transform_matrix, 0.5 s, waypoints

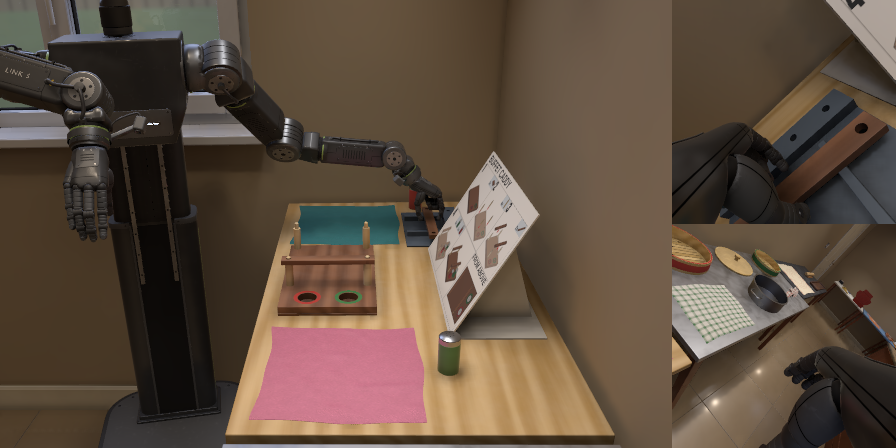R 571 13 328, 0 0 -100, 100 0 0, 81, tips 13 -10 103, 18 89 104, 3 90 105, -11 90 102, -24 88 86. L -14 746 41, 0 2 -100, -20 -98 -2, 23, tips 13 -15 105, 13 -64 106, 5 -36 62, -8 -34 55, -18 -33 50. Base. Camera 1558 217 700, -91 15 -38, 18 98 -2
right matrix: 0.000 1.000 -0.002 0.571 1.000 0.000 -0.002 0.013 -0.002 -0.002 -1.000 0.328; gripper: 0.081; thumb: 0.013 -0.010 0.103; index: 0.018 0.089 0.104; middle: 0.003 0.090 0.105; ring: -0.011 0.090 0.102; little: -0.024 0.088 0.086
left matrix: 0.979 -0.202 0.003 -0.014 -0.202 -0.979 0.021 0.746 -0.001 -0.021 -1.000 0.041; gripper: 0.023; thumb: 0.013 -0.015 0.105; index: 0.013 -0.064 0.106; middle: 0.005 -0.036 0.062; ring: -0.008 -0.034 0.055; little: -0.018 -0.033 0.050
base: 0.000 0.000 0.000

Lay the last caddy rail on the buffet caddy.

right matrix: 0.000 1.000 -0.002 0.570 1.000 0.000 -0.002 0.013 -0.002 -0.002 -1.000 0.328
left matrix: 0.976 -0.216 0.006 -0.014 -0.216 -0.976 0.020 0.746 0.001 -0.021 -1.000 0.033; gripper: 0.000; thumb: 0.012 -0.024 0.105; index: 0.013 -0.052 0.106; middle: 0.005 -0.036 0.061; little: -0.018 -0.033 0.049
base: 0.000 0.000 -0.001
